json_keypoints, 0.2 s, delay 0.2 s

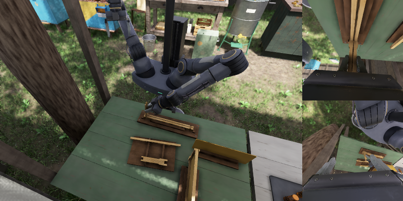R 205 -217 450, 24 17 -96, -57 82 0, 110. L 389 84 112, 14 -69 -71, 98 20 0, 24. Base. Camera 868 404 845, -56 -35 -75, -51 86 -2
{"right": {"points": [175.5, -236.6, 564.2, 241.5, -270.1, 449.5, 168.0, -162.9, 449.6]}, "left": {"points": [372.3, 167.6, 196.5, 410.6, 88.6, 111.8, 367.3, 79.9, 111.8]}, "base": [0.0, 0.0, 0.000]}

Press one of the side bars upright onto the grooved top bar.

{"right": {"points": [175.3, -236.7, 564.1, 241.3, -270.1, 449.4, 167.8, -162.9, 449.5]}, "left": {"points": [373.0, 167.6, 192.7, 418.6, 90.0, 107.9, 360.6, 78.4, 108.0]}, "base": [-0.3, 0.2, 0.000]}
